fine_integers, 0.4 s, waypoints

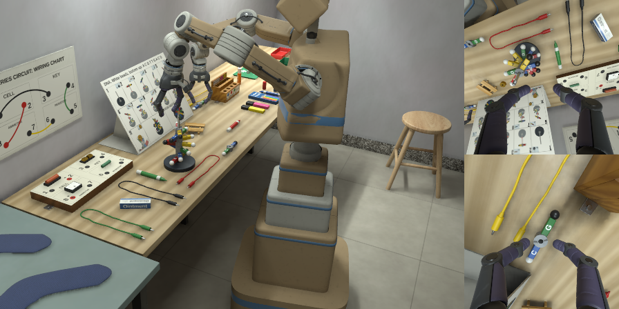R 513 -295 32, 0 0 -100, -98 -19 0, 38, tips 0 -28 146, 0 27 146. L 467 298 242, 18 -10 -98, 49 87 0, 38, tips 0 28 146, 0 -27 147. Base. Camera -13 1722 910, 16 -86 -49, -98 -20 3
51275,-29467,3208,24236,-19971,-42,3822,0,-2794,14625,0,2688,14623,46714,29798,24155,7477,28464,-808,3779,0,2753,14568,0,-2686,14651,0,0,0

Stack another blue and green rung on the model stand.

51276,-29442,2069,24263,-19974,-15,3536,0,-2493,14627,0,2442,14670,46699,29815,24161,7476,28469,-812,3794,0,2703,14574,0,-2759,14650,5,4,4
